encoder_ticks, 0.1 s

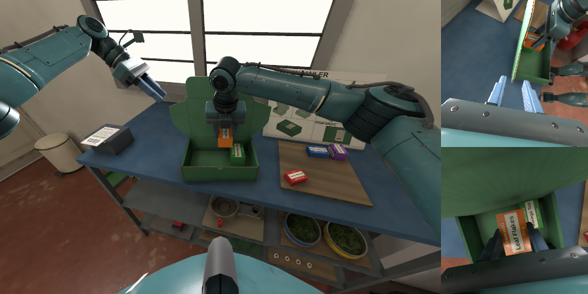R joints 96 14 -86 82 80 -92 69, 535 -17 949, 26 -2 -97, -3 -100 2, 46. L joints 102 33 -86 46 129 -93 -70, 601 198 1058, 0 -64 -76, -100 0 0, 32. Torso joints 309. Base. Head 0 40. Camera 114 0 1247, 76 0 -64, 0 -100 0
3138,2204,1071,2982,2962,1004,2835,46,3209,2423,1068,2574,3516,992,1249,32,309,0,0,2048,2047,2504

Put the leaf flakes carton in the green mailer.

3130,2079,1069,2856,2944,1019,2831,35,3208,2424,1068,2577,3516,994,1249,32,310,0,0,2048,2047,2504
